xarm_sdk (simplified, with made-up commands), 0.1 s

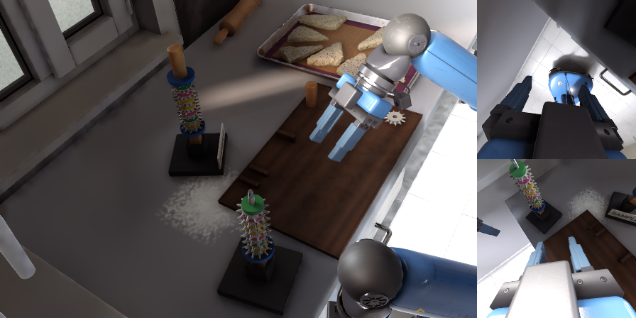R 538 -59 203, 54 40 -74, 59 -81 0, 48. L 488 257 82, 0 0 -100, 0 -100 0, 94. Base. Camera 550 561 818, 17 -67 -72, -98 -14 -10
right.set_servo_cartesian([537.9, -59.0, 203.1, -179.9, -42.4, 36.3])
right.set_gripper_position(433)
left.set_servo_cartesian([488.0, 256.8, 81.7, 179.9, 0.0, 0.0])
left.set_gripper_position(850)
base.move(0.0, 0.0, 0.0)

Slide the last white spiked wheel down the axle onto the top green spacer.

right.set_servo_cartesian([513.9, -101.7, 183.9, -179.8, -42.0, 37.8])
left.set_servo_cartesian([487.9, 256.7, 81.8, 180.0, 0.0, 0.0])
